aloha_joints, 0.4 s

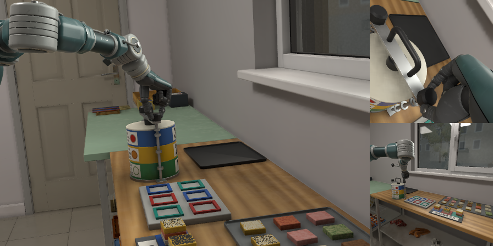R joints 75 111 -86 126 71 -44 27, 375 -419 1047, 0 0 -100, 100 -5 0, 12, tips 13 27 124, 15 65 125, 7 44 64, -10 41 57, -22 41 52. Torso joints 779. Base. Camera -594 -1382 1272, 74 65 -18, 65 -76 -7
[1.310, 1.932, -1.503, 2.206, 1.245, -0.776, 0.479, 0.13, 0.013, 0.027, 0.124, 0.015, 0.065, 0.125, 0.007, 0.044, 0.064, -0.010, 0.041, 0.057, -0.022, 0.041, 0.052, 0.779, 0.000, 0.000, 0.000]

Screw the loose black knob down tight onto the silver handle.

[1.317, 1.901, -1.510, 2.271, 1.016, -0.913, 0.889, 0.00, 0.019, 0.059, 0.112, 0.021, 0.035, 0.112, 0.007, 0.045, 0.063, -0.010, 0.042, 0.056, -0.021, 0.041, 0.051, 0.778, 0.000, 0.000, 0.000]
